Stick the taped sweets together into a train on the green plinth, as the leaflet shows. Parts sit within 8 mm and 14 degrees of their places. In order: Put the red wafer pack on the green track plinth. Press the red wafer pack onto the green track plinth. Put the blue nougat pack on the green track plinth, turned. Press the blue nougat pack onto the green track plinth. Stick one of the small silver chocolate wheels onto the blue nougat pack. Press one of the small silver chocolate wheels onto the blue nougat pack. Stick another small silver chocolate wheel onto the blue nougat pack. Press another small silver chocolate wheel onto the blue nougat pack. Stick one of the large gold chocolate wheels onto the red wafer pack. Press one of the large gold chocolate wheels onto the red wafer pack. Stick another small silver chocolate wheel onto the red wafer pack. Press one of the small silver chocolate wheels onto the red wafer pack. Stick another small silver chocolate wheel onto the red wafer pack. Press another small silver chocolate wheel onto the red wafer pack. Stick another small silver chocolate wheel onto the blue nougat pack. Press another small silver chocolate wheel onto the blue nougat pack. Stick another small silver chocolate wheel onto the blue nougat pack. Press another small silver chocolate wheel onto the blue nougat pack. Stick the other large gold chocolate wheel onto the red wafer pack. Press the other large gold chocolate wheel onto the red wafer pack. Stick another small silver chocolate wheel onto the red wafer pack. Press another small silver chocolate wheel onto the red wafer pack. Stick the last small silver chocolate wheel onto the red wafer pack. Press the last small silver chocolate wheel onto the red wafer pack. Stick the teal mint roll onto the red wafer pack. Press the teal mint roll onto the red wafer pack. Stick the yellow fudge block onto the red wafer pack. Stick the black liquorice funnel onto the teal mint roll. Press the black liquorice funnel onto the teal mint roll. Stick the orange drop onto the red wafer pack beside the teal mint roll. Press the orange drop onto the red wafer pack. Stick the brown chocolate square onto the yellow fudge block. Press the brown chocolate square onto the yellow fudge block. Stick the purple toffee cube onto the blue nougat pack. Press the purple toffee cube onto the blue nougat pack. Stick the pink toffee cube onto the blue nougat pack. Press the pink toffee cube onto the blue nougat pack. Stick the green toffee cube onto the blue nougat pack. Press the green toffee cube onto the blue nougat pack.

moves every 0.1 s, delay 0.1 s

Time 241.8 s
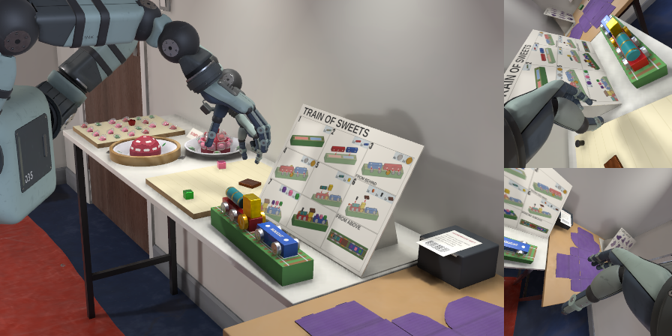C519 R497585545500600500599500488081t513490603i518589604m503590605r489590602e412531515 L505635675498600502423498564017t513481605i513440605m505464562r492466555e438547664

L525518547500481499500
L532521538500481499500
L538523529500481498500
L541522517500483498500
L539520507500487498500
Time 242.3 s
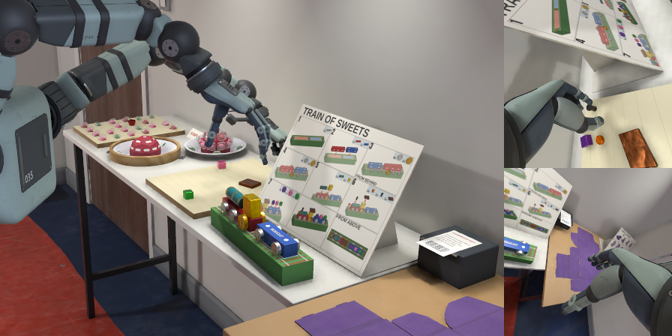C519 R498585545500600500599500488081t513490603i518589604m503590605r489590602e412531515 L521646696499600500406499534017t513481605i513440606m505464562r492466555e443565676

L530515500500493499500
L520510497500497499500
L510504497
L503501497
L500500498
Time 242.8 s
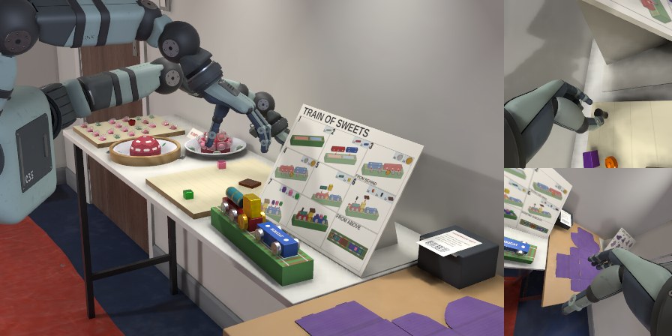C519 R498585545500600500599500488081t513490603i518589604m503590605r489590602e412531515 L533652697500600500403500525017t513481605i513440606m505464562r492466555e449582676

hold
hold
hold
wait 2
L498497498
hold
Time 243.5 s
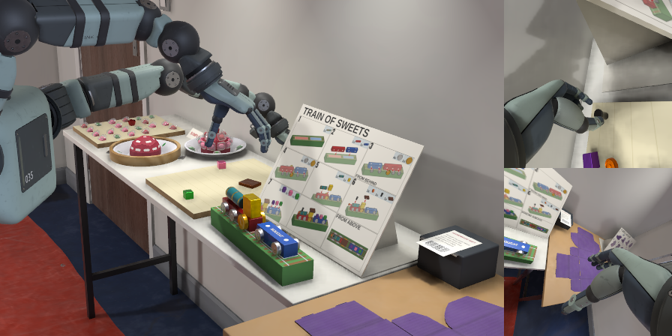C519 R497585545500600500599500488081t513490603i518589604m503590605r489590602e412531515 L533652697500600500403500525017t513481605i513440606m505464562r492466555e449583676

hold
hold
L496504501
L496510503
L496515502
L498515500t500498500i500503500
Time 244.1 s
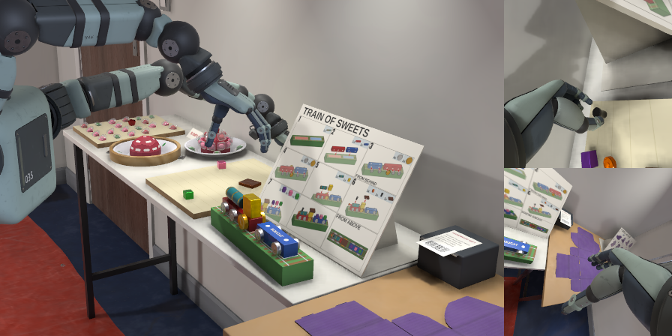C519 R497585545500600500599500488081t513490603i518589604m503590605r489590602e412531515 L533654698500600500403500525017t513481605i513440606m505464562r492466555e449584676

L498511498t500495500i500506500
L498506498t500495500i500506500
Lt500495500i500506500
Lt500495500i500506500
Lt500496500i501507500
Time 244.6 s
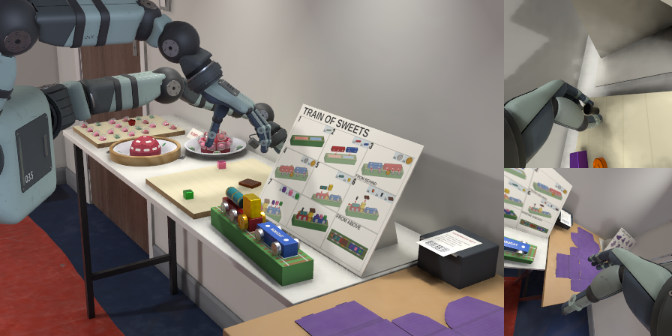C519 R498585545500600500599500488081t513490603i518589604m503590605r489590602e412531515 L532659698500600500403500525009t513477605i513446606m505464562r492466555e450588676

Lt500495500i501507500
Lt500499499i500503499
L498497499t501494498i501506497m500500499r500500499
L497489502t501492497i501508496m500500497r500500497
L494478504500501500500t501491498i501507498
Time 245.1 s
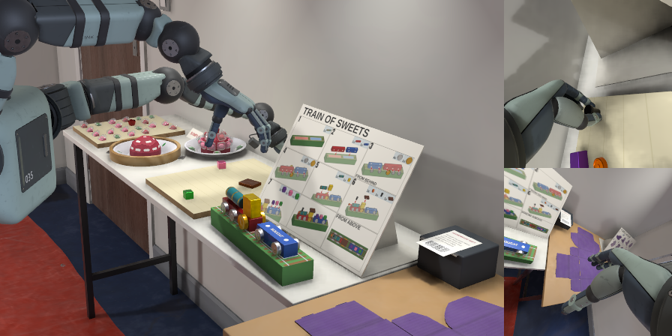C519 R497585545500600500599500488081t513490603i518589604m503590605r489590602e412531515 L532659698500600500403500525005t513474605i513451606m505464562r492466555e450588676

L488467501500504500500m500500497
L482461496500507500500m500500497r500500498
L474461486500511500500i501508497r500500498
L468464477500514500500
L465469470500515500500t500493498m500500497r500500498
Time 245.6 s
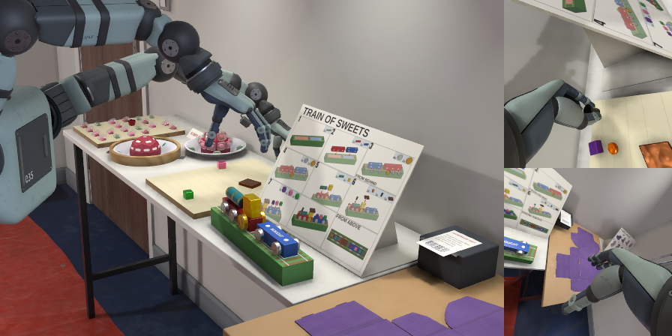C519 R497585545500600500599500488081t513490603i518589604m503590605r489590602e412531515 L526644697500600500406500535004t513473604i513450606m506463558r492466551e446572677

L464474466500516501500
L463479463500516501500
L464483462500516501500i501507498m500499499r500499499
L464485460500516500500
L465486458500516500500
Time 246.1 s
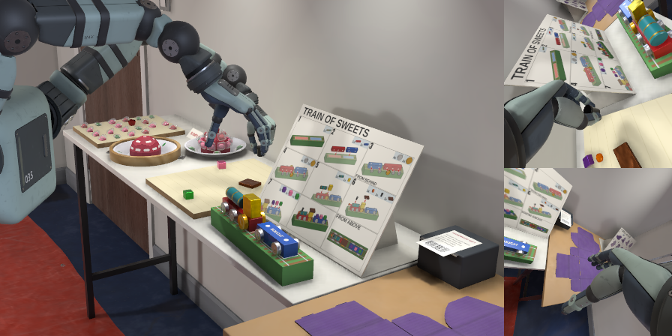C519 R497585545500600500599500488081t513490603i518589604m503590605r489590602e412531515 L508632679500600500419500559004t512473605i513451605m506463555r492466549e438549668

L467487457500516501500
L469489456500516501500
L473491455500516501500
L479494455500515501500
L489499458500513501500
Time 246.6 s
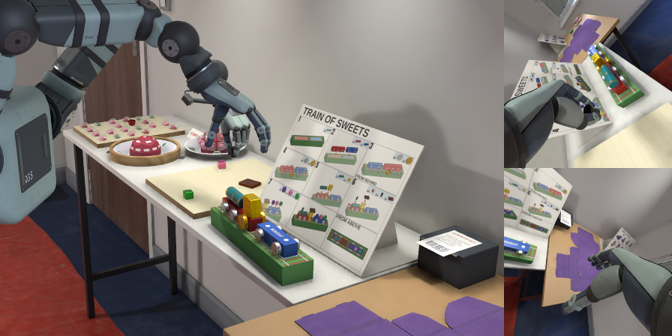C519 R497585545500600500599500488081t513490603i518589604m503590605r489590602e412531515 L492626657500600501440500580004t512473604i513450605m506462555r492465549e432537655

L499504463499511500500
L507510468499509500500
L511515472500507500500
L508517480500504500500
L504514489
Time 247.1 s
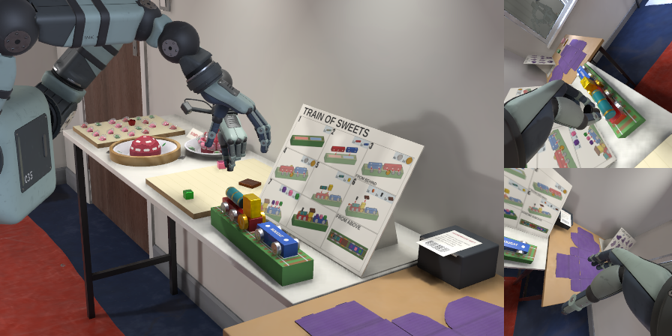C519 R498585545500600500599500488081t513490603i518589604m503590605r489590602e412531515 L492629639500600500456500590004t512473604i513450605m506462555r492465549e436538646

L500509496t502492498r500499499
L499504498
L499501499
hold
hold
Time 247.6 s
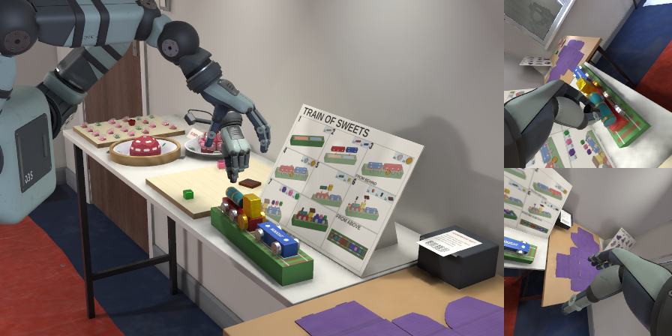C519 R497585545500600500599500488081t513490603i518589604m503590605r489590602e412531515 L494633636500600500457500590004t513473605i513450606m506462555r492464548e439540645

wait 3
L499499500
L499500500
L499500500
hold
L499499500
hold
L499501499
L499505498501501500500
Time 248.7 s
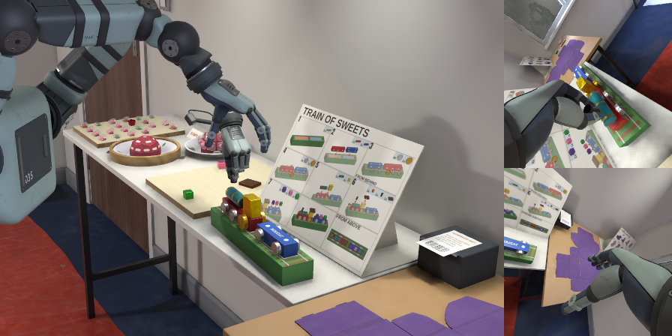C519 R497585545500600500599500488081t513490603i518589604m503590605r489590602e412531515 L494634636500600500457500590004t513473605i513450606m506462555r492464548e440540646

L500507498
L500507498
L499506499
L499504499
L499503500
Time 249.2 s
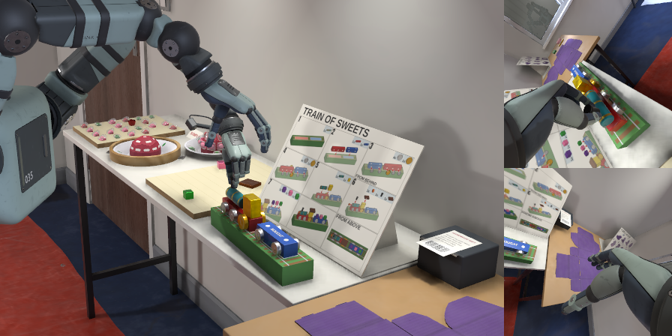C519 R498585545500600500599500488081t513490603i518589604m503590605r489590602e412531515 L494637636500600501458499591004t513473605i513450606m506462555r492464548e441542645

hold
hold
hold
hold
hold
Lt500496499i501504499
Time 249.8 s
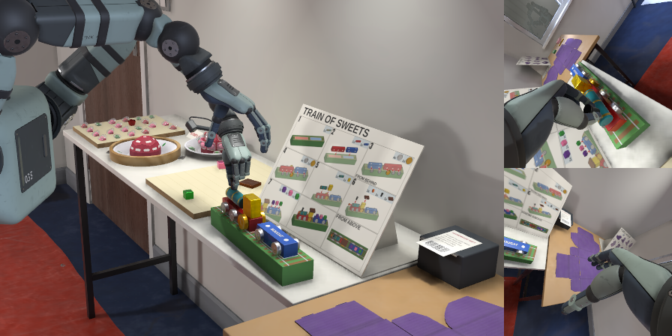C519 R497585545500600500599500488081t513490603i518589604m503590605r489590602e412531515 L494638636500600501458499591004t513473604i513450606m506462555r492464548e442543645

Lt500501500i500501500
Li500499500
Lt500501500
L499500499t500501500i500499500
Lt500501500i500499500
Lt500505500i499494500
Lt500507500i499492500m500500502r500501503
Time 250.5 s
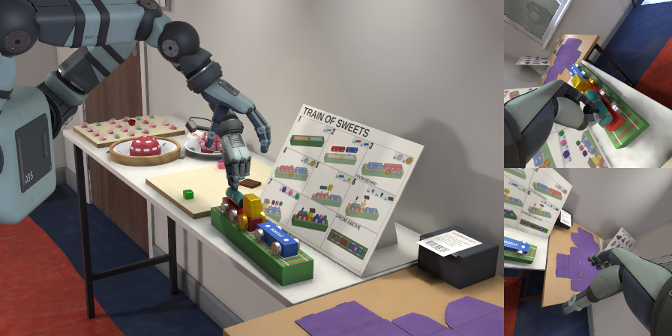C519 R497585545500600500599500488081t513490603i518589604m503590605r489590602e412531515 L494638636500600501458499591007t513475605i513449606m506462555r492464548e442543645

Lt500505500m500502504r500501504
Lm500502504r500501505
Lm500500502r500501504
Lm500500502r500501503
Lr500501502
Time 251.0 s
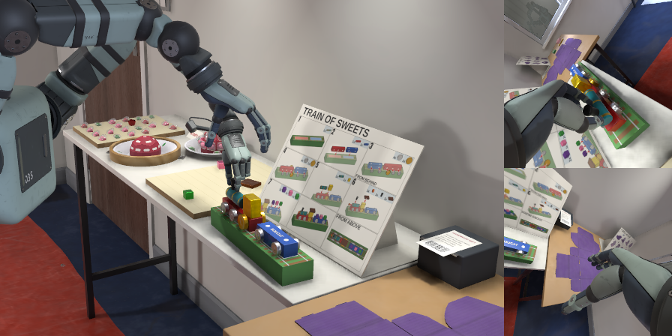C519 R497585545500600500599500488081t513490603i518589604m503590605r489590602e412531515 L494638635500600501458499591016t513481605i512441606m506464558r492465553e442543645

Lm500501503
Lm500500502r500500501
hold
Lm499499501
hold
Lm500499501
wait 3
L498493500
L498481501
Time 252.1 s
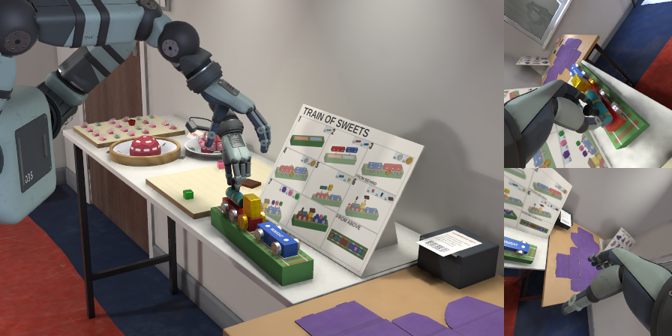C519 R497585545500600500599500488081t513490603i518589604m503590605r489590602e412531515 L494638635500600501458499591017t513481605i512440606m506463562r492466555e442543645

L498477503
L497483506
L496491510
L495496513
L496499511
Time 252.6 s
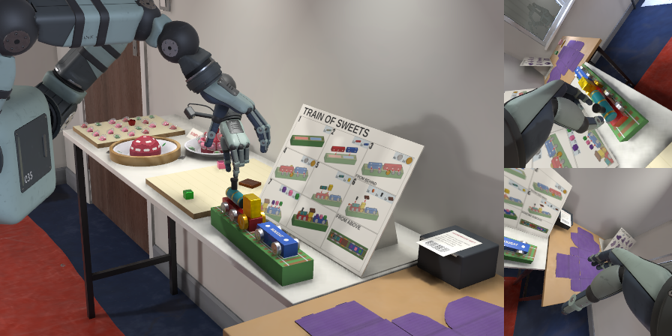C519 R497585545500600500599500488081t513490603i518589604m503590605r489590602e412531515 L493630639500600501458499591017t513481605i512440606m506463562r492466555e438539646

L497501506
L498502502
L499503500
L499503499
hold
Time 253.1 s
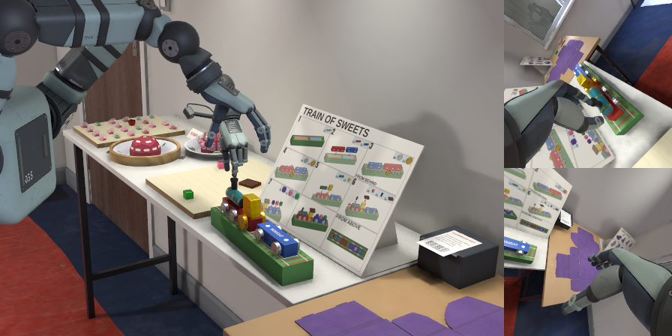C519 R497585545500600500599500488081t513490603i518589604m503590605r489590602e412531515 L493632641500600501458499591017t513481605i512440606m506463562r492466555e438539648

L499501499
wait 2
L499497498
L500495496500499501500i501499499
L503495490500498500500t500504500i501496499
L504498486500497500500t500505500i500495500
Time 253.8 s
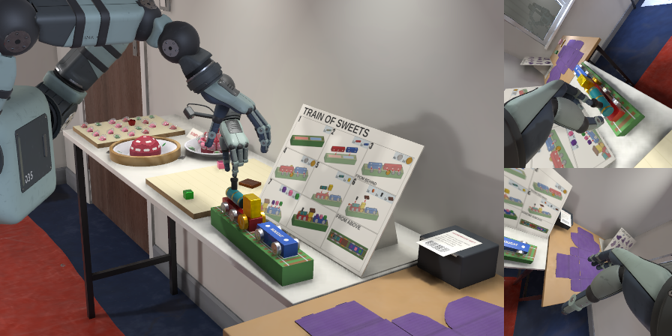C519 R498585545500600500599500488081t513490603i518589604m503590605r489590602e412531515 L493631641499600501457499590017t513481605i512441606m506463562r492466555e438539648

L504503486499497500500
L503508489
L502512493500499499500
L500514497t500497500i500502500
L499510499t500493500i500506500
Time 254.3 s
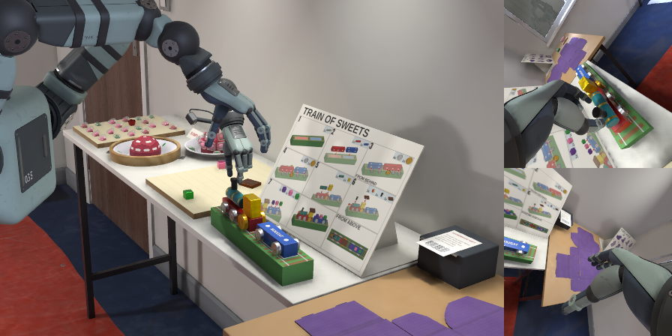C519 R497585545500600500599500488081t513490603i518589604m503590605r489590602e412531515 L495634635500600500454500589024t513486605i513436606m506463562r492466555e440540645

L499504499
L499501499t500495500i500506500
Lt500495500i500506500
L499501499t500499500i500502500
Li500501499m500500499r500500499
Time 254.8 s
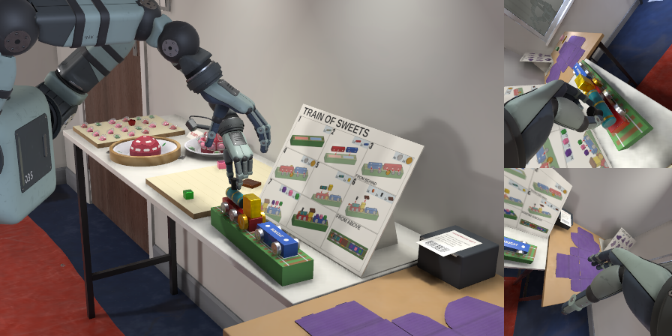C519 R497585545500600500599500488081t513490603i518589604m503590605r489590602e412531515 L495637635500600500454500589013t513479605i513443606m506463562r492466555e441542645

L499501499
Lt500497500i500502500
L499501499t500497499r500500499
Li500501500
L498500500t500500499i500498500
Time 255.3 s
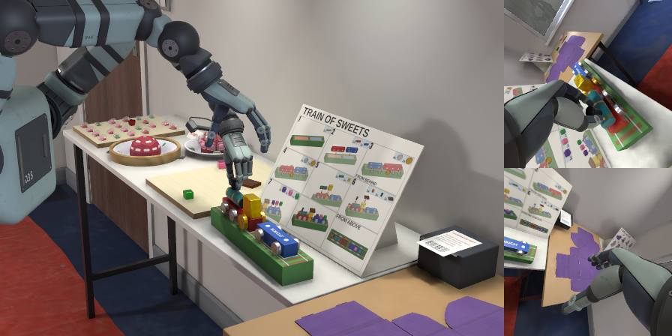C519 R497585545500600500599500488081t513490603i518589604m503590605r489590602e412531515 L495638635500600500453500589012t513478605i513445605m506463561r492466554e442542645

L498499501t500505500i500493500r500500501
Lt500507500i500490500m500500501
L498497501t500507500
L498494502r500500501
L497490502
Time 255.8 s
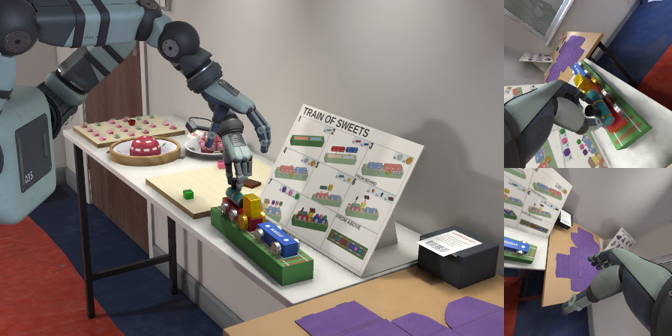C519 R498585545500600500599500488081t513490603i518589604m503590605r489590602e412531515 L495637635500600500454500589021t513484604i513437605m506463562r492466555e441542645

L498486502
L498485501
L499487500
L499491499
hold
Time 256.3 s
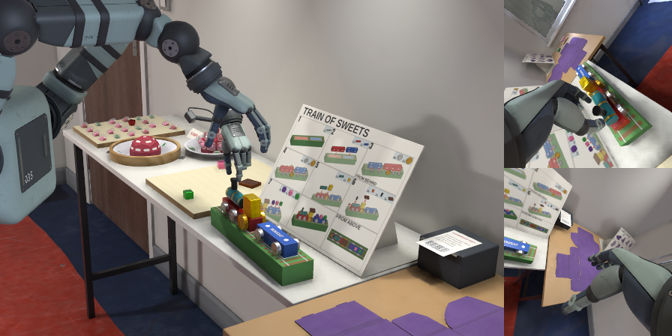C519 R497585545500600500599500488081t513490603i518589604m503590605r489590602e412531515 L494632636500600500454500589024t513486604i513436605m506463562r492466556e438539645

hold
hold
hold
L499491503
L500484507500499499500t500498500i500501500
L501484517501497497500t500496500i500504500
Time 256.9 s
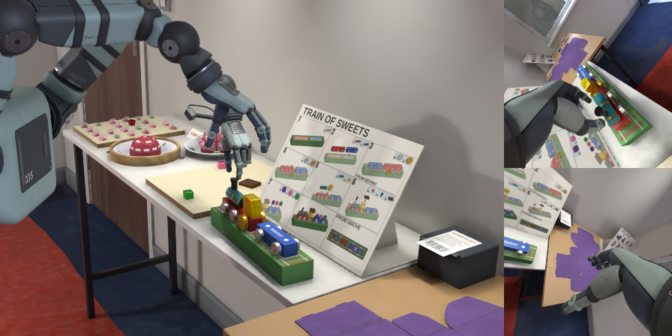C519 R498585545500600500599500488081t513490603i518589604m503590605r489590602e412531515 L495630637500600500454500589024t513486604i513436605m506463562r492466556e437538646

L502490527503494495500t500498500i500501500r500500499
L503497535505491493500r500501500
L504502538506488491500t500501500i500499500r500501500e498499502
L505506539507487490500t500499500i500501500r500500499
L507509539508486489500t500500501i500501500r500499500
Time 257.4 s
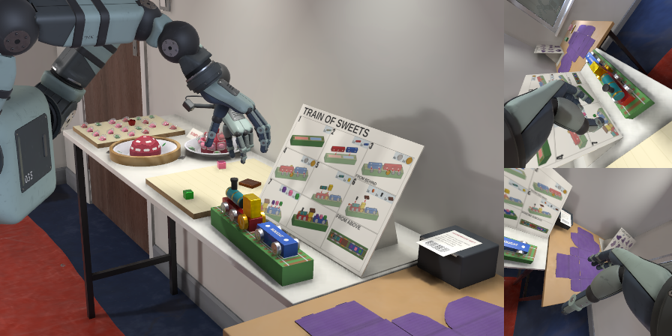C519 R497585545500600500599500488081t513490603i518589604m503590605r489590602e412531515 L497626651509599507443500582021t513483604i513437605m506463562r492467555e433536648

L508511539509486489500t500499500
L510512539510486490500i500501500m500500499
L512512538510486491500t500498500m499500500
L513513537511486491500
L514514536511486491500r500500499
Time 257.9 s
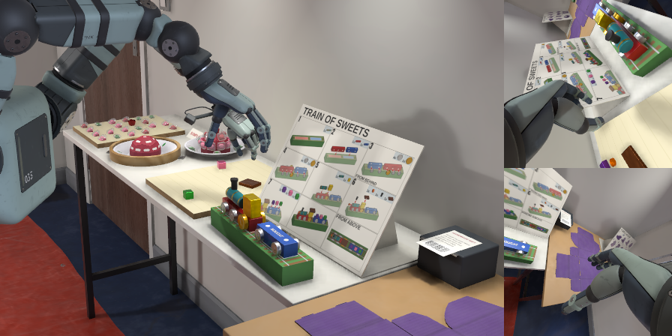C519 R497585545500600500599500488081t513490603i518589604m503590605r489590602e412531515 L502632673522594526424500565019t513482604i513438605m505463562r492466555e436538650

L515516535511486492500r500501500
L516516534512486493500t500499500i500501500
L517517534512486493500m500500499
L517518533512486494500i499500500m501500500
L516518532512486495500t500501500i500501500
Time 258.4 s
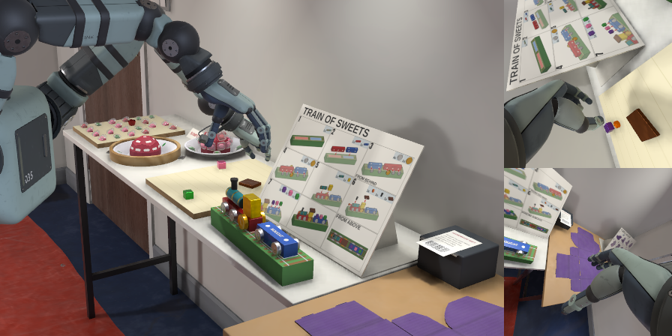C519 R497585545500600500599500488081t513490603i518589604m503590605r489590602e412531515 L510640693524583551410500544017t513481605i513439605m505463562r492467555e445547649

L515519529511488496500m500500501
L513520526509491497500i500501500
L509518518506495498500
L505514511
L501508505501499499500
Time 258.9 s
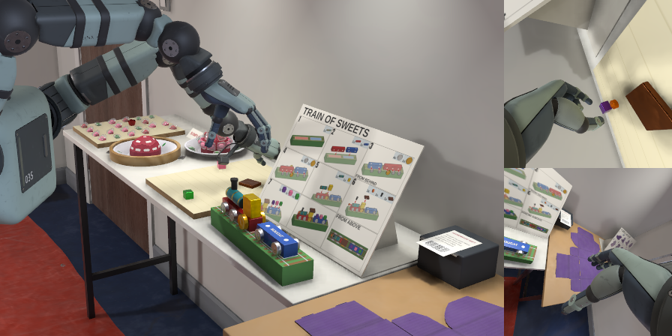C519 R498585545500600500599500488081t513490603i518589604m503590605r489590602e412531515 L518650708518571568403499526018t513482605i513440605m505464562r492467555e454561649

L499503502
hold
hold
hold
L499505499
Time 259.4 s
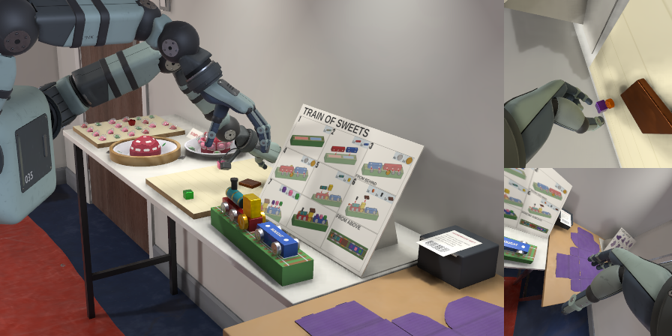C519 R497585545500600500599500488081t513490603i518589604m503590605r489590602e412531515 L518653710518571569403500525018t513482605i513440605m505464562r492467555e455564650

L499512499t500498500i500501500
L499517500t500495500i500504500
L499517499
L499512499t500495500i500504500
L499506499t500495500i500504500
